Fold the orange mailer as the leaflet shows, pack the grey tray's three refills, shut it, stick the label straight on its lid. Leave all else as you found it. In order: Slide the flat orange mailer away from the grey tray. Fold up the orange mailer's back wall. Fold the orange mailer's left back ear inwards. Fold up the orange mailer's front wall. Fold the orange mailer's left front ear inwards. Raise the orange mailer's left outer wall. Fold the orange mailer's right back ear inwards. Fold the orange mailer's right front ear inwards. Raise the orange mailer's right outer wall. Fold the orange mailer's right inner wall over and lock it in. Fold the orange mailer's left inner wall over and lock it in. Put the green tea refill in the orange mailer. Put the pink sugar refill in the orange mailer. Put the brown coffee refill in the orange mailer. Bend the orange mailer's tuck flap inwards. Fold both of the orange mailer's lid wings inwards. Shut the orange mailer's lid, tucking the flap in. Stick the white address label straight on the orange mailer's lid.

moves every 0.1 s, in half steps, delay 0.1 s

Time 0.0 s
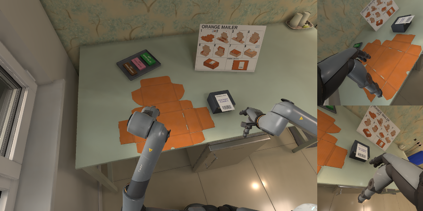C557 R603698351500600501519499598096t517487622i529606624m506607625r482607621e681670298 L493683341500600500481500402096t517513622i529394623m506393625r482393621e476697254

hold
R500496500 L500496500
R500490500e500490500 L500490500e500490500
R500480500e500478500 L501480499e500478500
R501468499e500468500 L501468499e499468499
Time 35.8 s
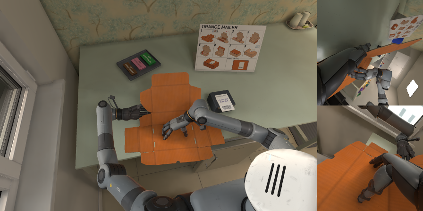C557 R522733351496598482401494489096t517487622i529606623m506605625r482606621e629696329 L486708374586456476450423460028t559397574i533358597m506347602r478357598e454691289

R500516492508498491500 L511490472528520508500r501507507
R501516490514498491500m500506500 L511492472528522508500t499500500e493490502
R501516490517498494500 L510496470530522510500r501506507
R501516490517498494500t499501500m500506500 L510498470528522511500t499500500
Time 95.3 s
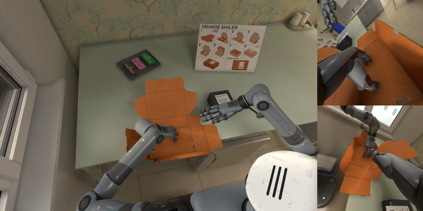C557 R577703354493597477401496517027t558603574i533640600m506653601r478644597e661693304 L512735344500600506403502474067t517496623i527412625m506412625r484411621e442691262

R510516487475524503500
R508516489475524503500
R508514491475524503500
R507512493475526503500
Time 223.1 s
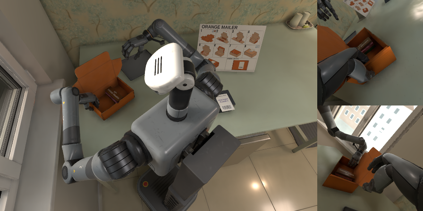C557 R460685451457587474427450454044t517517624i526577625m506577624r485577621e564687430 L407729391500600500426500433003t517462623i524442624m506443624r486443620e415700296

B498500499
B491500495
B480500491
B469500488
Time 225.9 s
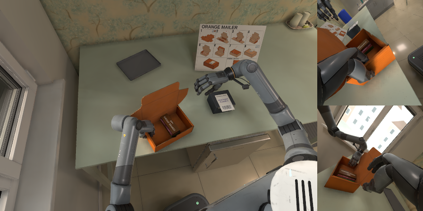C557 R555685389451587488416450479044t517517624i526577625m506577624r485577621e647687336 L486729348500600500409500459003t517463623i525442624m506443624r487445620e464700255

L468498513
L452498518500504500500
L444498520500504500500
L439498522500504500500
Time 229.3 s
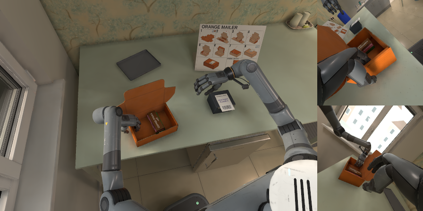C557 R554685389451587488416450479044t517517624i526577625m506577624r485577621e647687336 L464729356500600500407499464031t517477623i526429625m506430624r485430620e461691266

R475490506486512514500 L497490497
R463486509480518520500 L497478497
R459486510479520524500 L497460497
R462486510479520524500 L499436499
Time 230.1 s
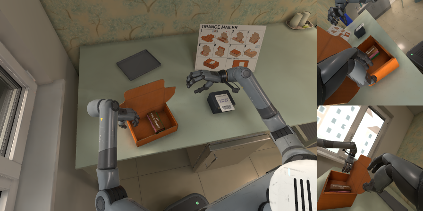C557 R540679392426564482433427514044t517517624i526577625m506577624r485577621e640697332 L465711355500600500408500461030t517477623i526430624m506430624r485430620e457688264

R460488506479522524500 L537492483506464497500t500496500i500503500m500501500
R462490505479520524500 L538494484506464497500t500502501i500498501
R462494508479520524500 L541496487506464497500
R463496509479520524500 L541500490506464497500t500502500
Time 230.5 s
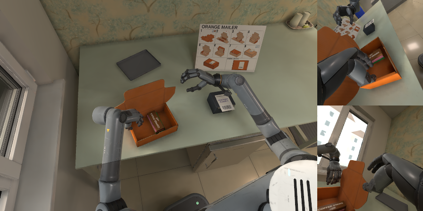C557 R531676394413547484450421536044t517517624i526577625m506577624r485577621e636703328 L473709352501600505422504438027t517475624i525432625m506430624r485430620e459695254

R463498506479520524500e483522480 L541500492506466497500
R460502503478520523500 L541502492506466497500
R462508502478520523500 L541502492506464497500
R462512499479520524500 L542504494506464497500
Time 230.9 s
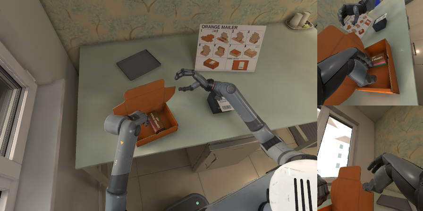C557 R523675395405529491471422555044t517517624i526577625m506577624r485577621e632708323 L482709351501600509441508420029t517476623i526431625m506431624r485430620e462701247

R462516499479522524500 L541504495506464497500
R446516495483518517500 L541504495506464497500
R419512485492508509500e438516492 L542504497506464497500
R422508485e426518490 L542506497506466497500
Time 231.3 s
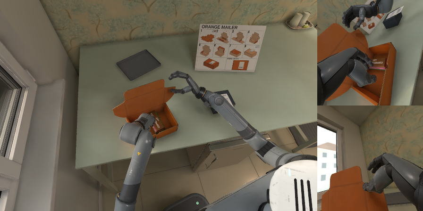C557 R512677395401514500490427568044t517517624i526577625m506577624r485577621e623712320 L491710350500599514464513407029t517476623i526431625m506431624r485430620e468707243

R456506491 L541506495507466498500
R489502497 L541504495507464498500
L545504497506464497500
L545504499506464497500
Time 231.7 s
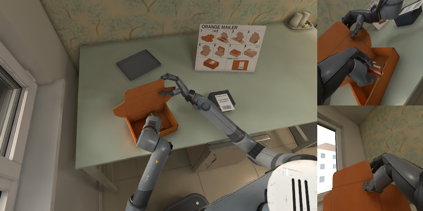C557 R503678393401514500490427568044t517517624i526577625m506577624r485577621e618713319 L500711349498598519490518402029t517476623i526431625m506431624r485430620e476713242

L542506502506464497500
L538508507506464497500
L536510512507466498500
L537522519506472500500
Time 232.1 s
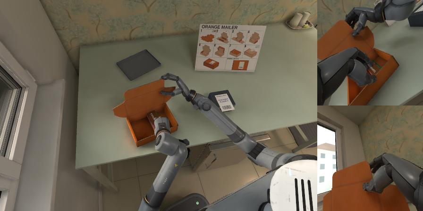C557 R504678393401514501490427568044t517517624i526577625m506577624r485577621e618713319 L509712350495597522516522404029t517476623i526431625m506431624r485430620e486717246

R503500500 L541542526503482500500
L533548524501492499500t500495500i499506499m500504500r500504500
L514538514
L500528503500500500500i499506499m500504500
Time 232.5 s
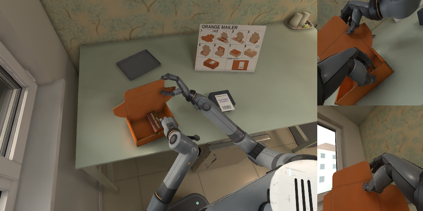C557 R504678393401514501490428568044t517517624i526577625m506577624r485577621e618713319 L516720355493597523528524407024t517474623i525433625m506432624r485431620e491719247

L499524499t500497500i500504500m500504500r500504500
L499518499t500497500i500503500m500504500r500504501
L500508500t500497500i500503500m500504500
Lt500496500i500504500m500504500r500504500
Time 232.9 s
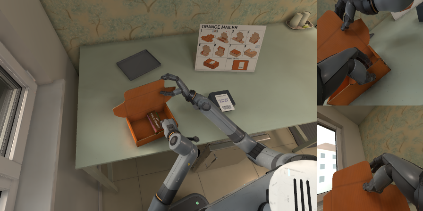C557 R504678393401514501490427568044t517517624i526577625m506577624r485577621e618713319 L516724355493597523527524407015t517470623i525439624m506437624r486436621e491719246

Lt500496500m500504500r501506500
Lt500496500i500504500m500504500
Lt500496500i500504500m500504500r500505500
Lt500496500i500504500m500504500r501506500
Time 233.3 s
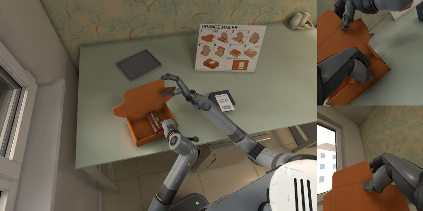C557 R504678393401514501490427568044t517517624i526577625m506577624r485577621e618713319 L516724355493597523527524407006t517465623i524443624m506442624r486442621e491719246

Lt500501500i500504500m500504500r501506500
Li500504500m500504500
Lt500493498i500503499m500501500r500504499e487494504
L501500501t502480493i499509496m500503498e461484512
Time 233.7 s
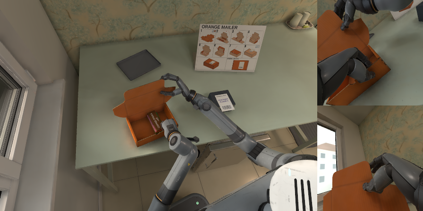C557 R504678393401514501490427568044t517517624i526577625m506577624r485577621e618713319 L516724355493597523527524407002t517465624i524446625m506447624r487448621e490719246

Lt504469486i499515492m500506496e439474519
L500496500t505468484i499519490m500507495r500505498e434466522
Li498520490m500508496e446468518
Lt504470485
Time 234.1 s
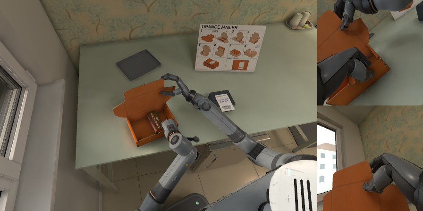C557 R504678393401514501490427568044t517517624i526577625m506577624r485577621e618713319 L516724355493597523528524407000t517460622i524446624m506447623r487449621e478712250

Lr500506497
hold
L500498500
hold
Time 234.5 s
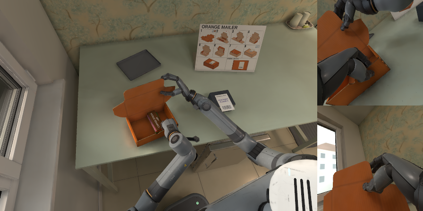C557 R504678393401514501490427568044t517517624i526577625m506577624r485577621e618713319 L516724355493597523527524407000t517460622i524446624m506448624r487450621e477712250

hold
R500500503
R499502504503500500500e504494510
R499502501513498498500e506492514
R499498499523496500500e484502499
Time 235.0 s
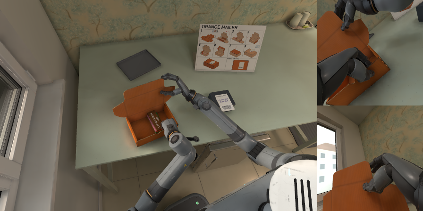C557 R504679394401514501490426567044t517517624i526577625m506577624r485577621e619712321 L516724355493597523527524407000t517460622i524446624m506448624r487450621e477712250

R497494497528496500500
R496498496533494501500
R496498493537494500500e457506489
R498498490537494500500e475498500
